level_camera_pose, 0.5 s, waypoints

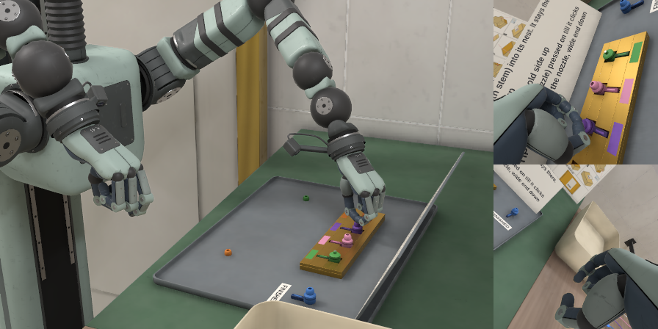R -159 374 789, 1 100 0, 83 -1 -55, 10, tips 14 23 90, 14 56 92, 6 36 62, -8 34 55. L 180 520 1050, 1 100 -2, -52 2 86, 0, tips 14 -34 88, 17 -42 89, 5 -37 55, -8 -34 50. Base. Camera 549, 0 36 93, 100 1 0
R460594447501600500583499445010t500500500i500500500m500500500r500500500 L545630513501600498448502586000t500500500i500500500m500500500r500500500 B500500500

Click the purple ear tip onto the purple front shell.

R461594447501600500583499445010m500500499 L546627512500600500448500586013t500513503i498484503m500500504r500500505
